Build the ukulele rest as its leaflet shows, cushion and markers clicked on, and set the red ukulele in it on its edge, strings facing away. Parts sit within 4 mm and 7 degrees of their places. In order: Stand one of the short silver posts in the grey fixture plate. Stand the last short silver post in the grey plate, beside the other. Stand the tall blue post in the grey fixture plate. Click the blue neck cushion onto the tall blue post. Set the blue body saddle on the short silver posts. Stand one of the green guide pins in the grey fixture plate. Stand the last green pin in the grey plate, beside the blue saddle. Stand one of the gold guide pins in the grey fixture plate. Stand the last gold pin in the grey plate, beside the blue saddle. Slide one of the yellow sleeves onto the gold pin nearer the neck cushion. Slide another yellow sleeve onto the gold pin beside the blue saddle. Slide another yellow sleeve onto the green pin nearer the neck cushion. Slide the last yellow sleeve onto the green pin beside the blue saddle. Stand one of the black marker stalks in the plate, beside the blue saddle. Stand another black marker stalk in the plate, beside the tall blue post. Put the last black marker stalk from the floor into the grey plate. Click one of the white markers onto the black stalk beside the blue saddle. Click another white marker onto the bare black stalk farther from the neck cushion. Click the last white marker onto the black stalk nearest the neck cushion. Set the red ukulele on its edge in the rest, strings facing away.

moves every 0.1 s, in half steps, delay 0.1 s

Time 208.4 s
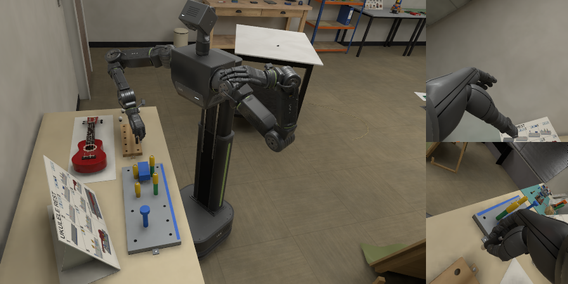C536 R432720557501600501557500418008t513527604i520548605m505548605r492536547l482535543e385657642 L523602479416553503549575545081t513510603i518411604m503410605r489410602l476412586e585668502

R588510414498508500500
R588514423498508500500
R577522437498506500500
R563528452498506500500
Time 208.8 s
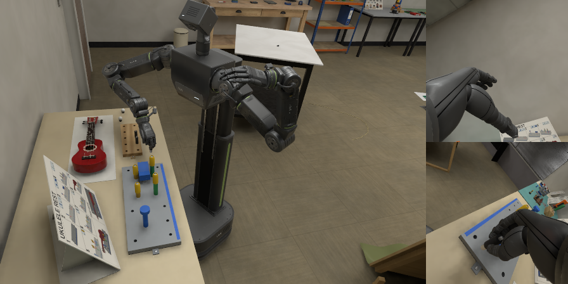C536 R447722542500600500553500415008t513527604i520548605m505548605r492536547l482535543e386668621 L523602479415553503549575545081t513510603i518411604m503410605r489410602l476412586e585668502

R543540472
R523552489
R508554500e514522493
R502548502e511518498
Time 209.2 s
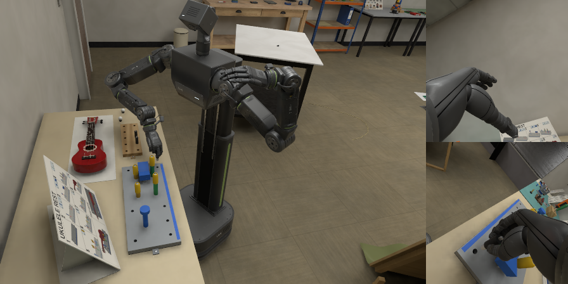C536 R454729536501600500551500414008t513527604i520548605m505548605r492536547l482535543e391676611 L523602479415553503549575545081t513510603i518411604m503410605r489410602l476412586e585668502

R497532503500500502500
R499518504
hold
hold
